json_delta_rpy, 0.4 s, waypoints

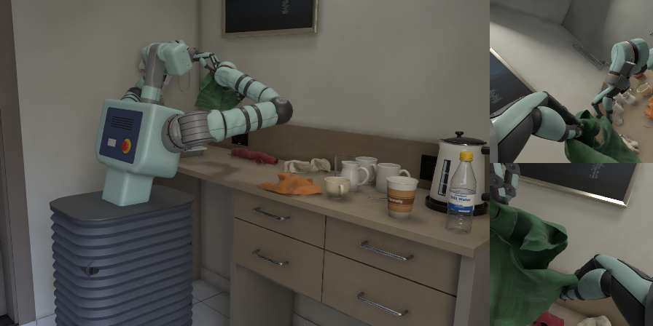R 538 19 1145, 38 50 -78, 92 -13 37, 0, tips 12 34 106, 17 41 105, 5 40 107. L 497 128 1247, 29 -49 -82, -41 71 -57, 0, tips 11 -34 105, 15 -44 106, 3 -43 105. Base. Camera -797 -1386 1259, 68 70 -20, 72 -70 2

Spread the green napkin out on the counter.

{"right": {"position": {"x": -8.5, "y": -33.9, "z": 54.2}, "rotation": {"roll": -12.9, "pitch": -6.0, "yaw": -1.0}, "thumb": {"thumb_x": 2.0, "thumb_y": 22.1, "thumb_z": -8.1}, "index": {"index_x": -0.8, "index_y": -12.8, "index_z": -5.6}, "middle": {"middle_x": -1.7, "middle_y": -7.6, "middle_z": -4.9}}, "left": {"position": {"x": -1.6, "y": 19.0, "z": -13.7}, "rotation": {"roll": -0.2, "pitch": -0.2, "yaw": 8.2}, "thumb": {"thumb_x": 3.1, "thumb_y": -18.7, "thumb_z": -7.1}, "index": {"index_x": 0.9, "index_y": 12.3, "index_z": -4.6}, "middle": {"middle_x": 0.6, "middle_y": 5.0, "middle_z": -2.5}}, "base": {"forward": -0.1, "left": 0.1, "turn_left": 0.0}}
